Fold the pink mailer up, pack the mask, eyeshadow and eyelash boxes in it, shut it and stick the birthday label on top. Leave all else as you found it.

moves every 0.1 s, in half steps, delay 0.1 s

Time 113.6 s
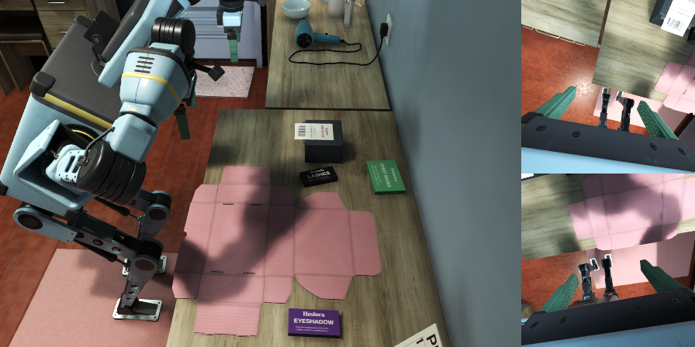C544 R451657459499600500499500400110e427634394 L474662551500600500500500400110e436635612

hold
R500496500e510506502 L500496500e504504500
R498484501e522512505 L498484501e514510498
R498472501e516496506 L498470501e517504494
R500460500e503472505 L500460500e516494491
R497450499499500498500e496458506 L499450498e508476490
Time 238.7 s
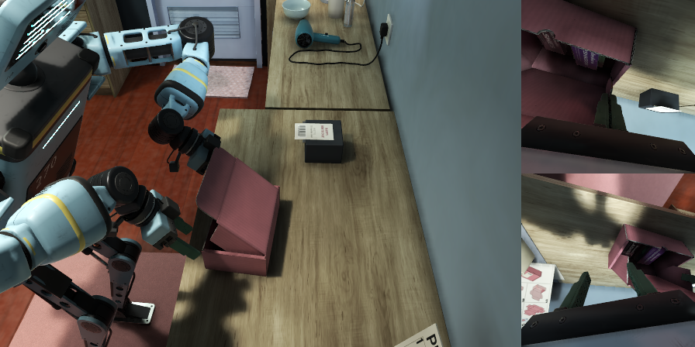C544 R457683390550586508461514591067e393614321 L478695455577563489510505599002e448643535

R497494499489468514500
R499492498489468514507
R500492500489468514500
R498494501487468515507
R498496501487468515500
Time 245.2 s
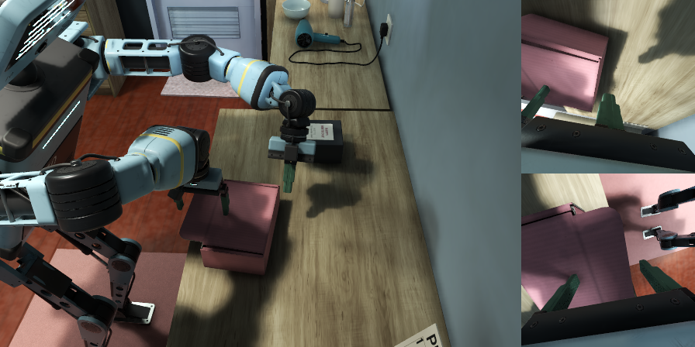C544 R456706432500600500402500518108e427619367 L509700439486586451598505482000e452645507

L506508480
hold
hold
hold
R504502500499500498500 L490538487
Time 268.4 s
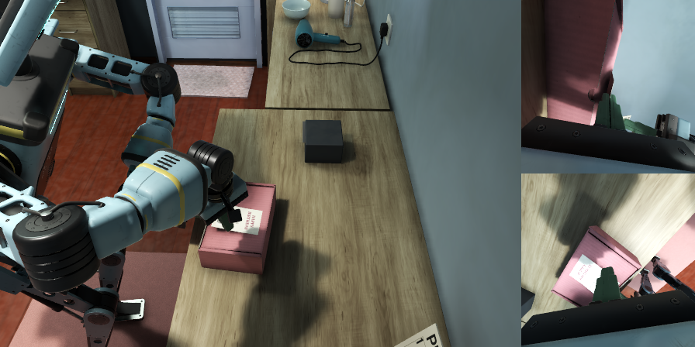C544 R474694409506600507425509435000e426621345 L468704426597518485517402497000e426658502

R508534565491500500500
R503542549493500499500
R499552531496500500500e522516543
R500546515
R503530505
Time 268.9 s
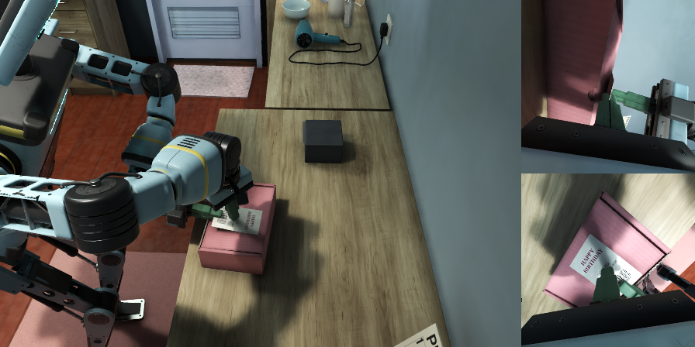C544 R475706425505600499425503434000e436624362 L468704427597518486518402497000e426659502

R500522500
R502518499
R514516496
R531516495500500500500
R542516492
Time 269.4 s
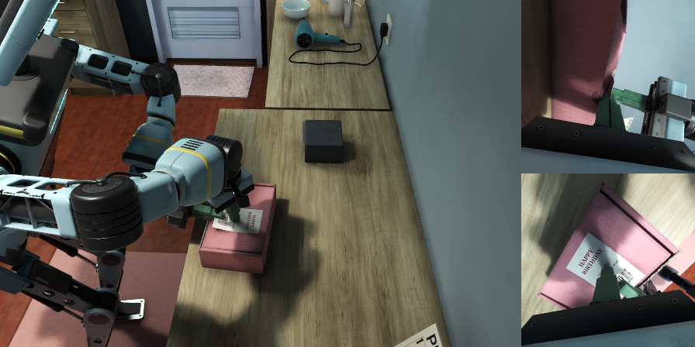C544 R476707425505600500425503434000e436625363 L468705427597520486520402497000e426659502

R548516489
R550514488
R545514488 L491490495499502494510
R529512491 L492492497498502496508
L495494498499502498509
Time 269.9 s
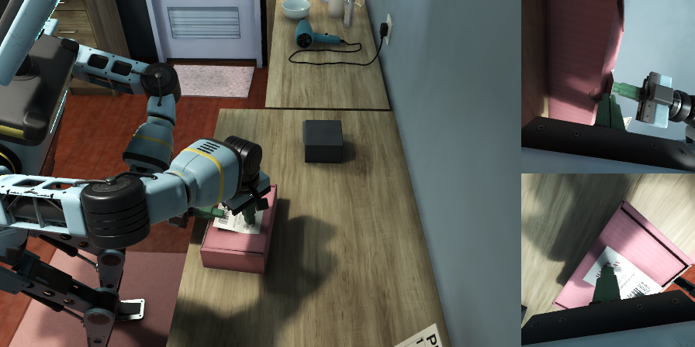C544 R486708424503600500425502434000e438628366 L469704427597518486518402497003e426658502

L495494498
L496494502
L486496504
L471498504
L465498505
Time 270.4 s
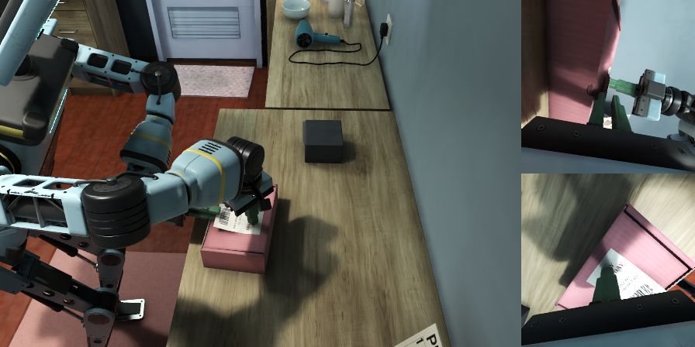C544 R487708423505600500425503434000e438628366 L465702427597518485517402497012e427658502

R501506497 L464494508500500500503
R488490499 L469474523
R470476501 L478456543501500502506
R448476506 L499458569502500504500
R434490510e488474484 L516470592502498504506
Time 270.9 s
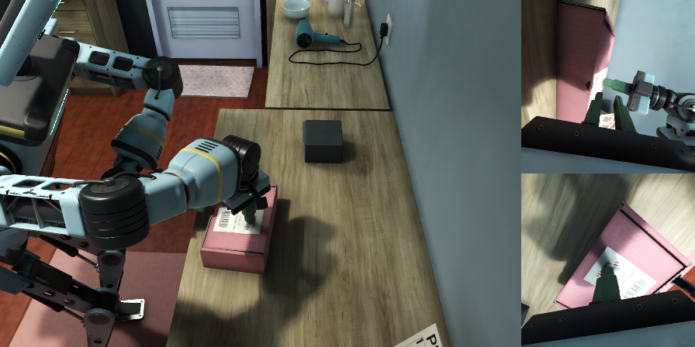C544 R483705424505600500425504434000e436625363 L457696434597519484519402497022e429652511

R436508510 L526478600500498504500
R449520508 L528480599500500504506
R469524503 L526480600501500506500
R489522501 L526480600501500506506
R498514501 L527480602
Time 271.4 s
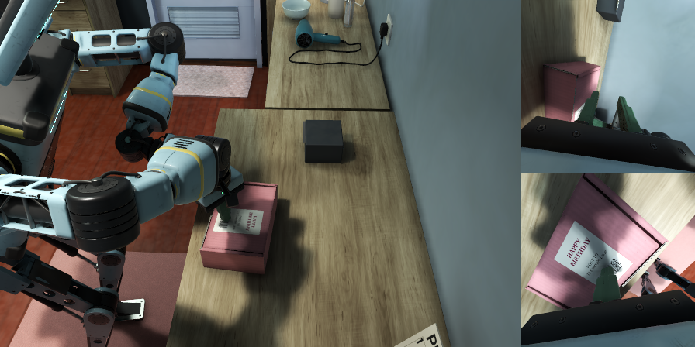C544 R470707426506600499425504434000e435624361 L463690458596523485523403497034e427643534

R498506501 L524480595502500504500
R490492502 L515488557
R478478504 L506496517
R474484501
R475506503 L500500500
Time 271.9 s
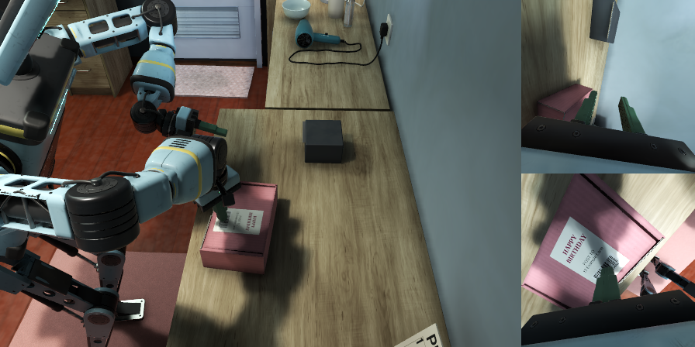C544 R467705426505600500425504434000e434622360 L468686477595526485526403496040e420635553

R484522503
R495524503
R500516500
R500510500
hold
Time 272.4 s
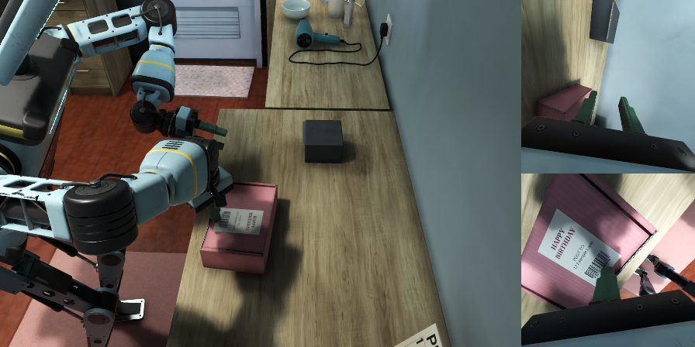C544 R464708427506600499425504434000e435624360 L468686477595526485525403496040e420636553

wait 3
L502500499
hold
hold
R498472496e492482493 L502500499
R496436486501500502512e481460482
R489428461504496498500e465464448
R480448432507492497524
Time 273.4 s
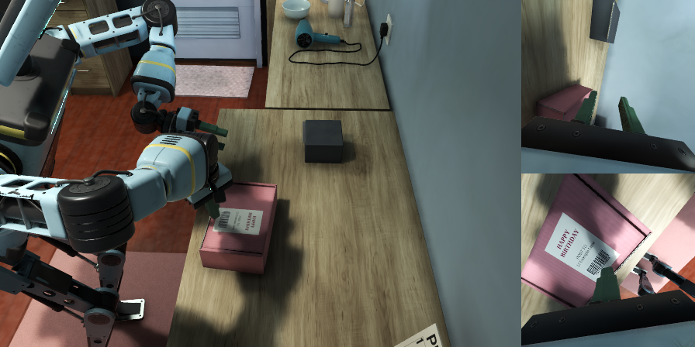C544 R463702425505600500425504434000e433619358 L468686477595526485526403496040e421636553

R477464416507490497500
R475468412507492497512
R474468411507492497500
R472470411507490497512
R472470411507490497500
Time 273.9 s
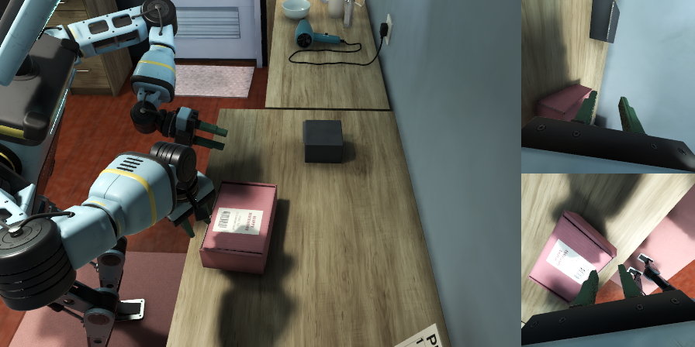C544 R456689401509599508431512428043e411621329 L468686477595526485526403496040e420636553

R474470411507492497511
R475470412507492497500
R476472419505492497500e419554449
R486484449504494498500
R496496482
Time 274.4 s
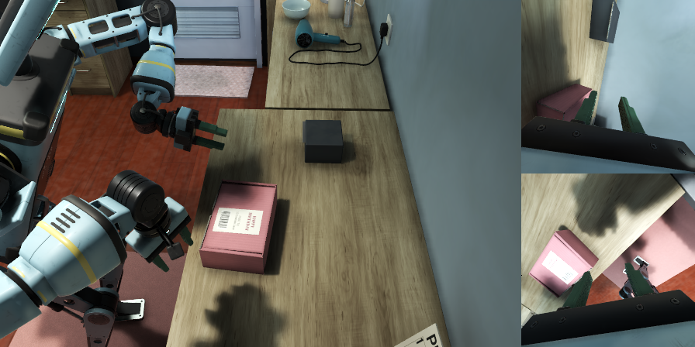C544 R450682380512598515438519424060e391631314 L468686477595526485526403496040e420636553

hold
hold
hold
hold
hold
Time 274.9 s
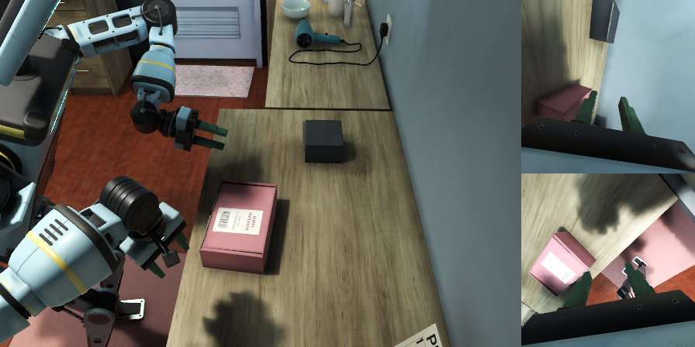C544 R449681378512598516438520424060e389633313 L468686477595526485526403496040e421636553

hold
hold
hold
hold
hold
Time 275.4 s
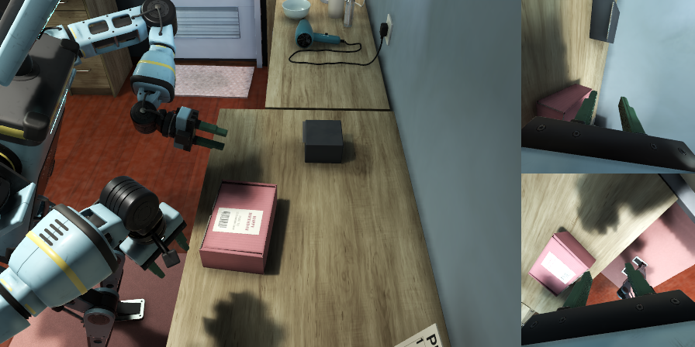C544 R449681378512598516438520424060e389633313 L468686477595526485526403496040e421636553

hold
hold
hold
hold
hold
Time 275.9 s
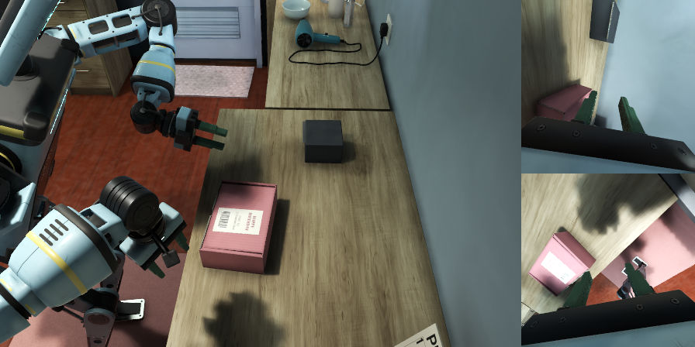C544 R449681378512598516438520424060e389633313 L468686477595526485526403496040e421636553

done
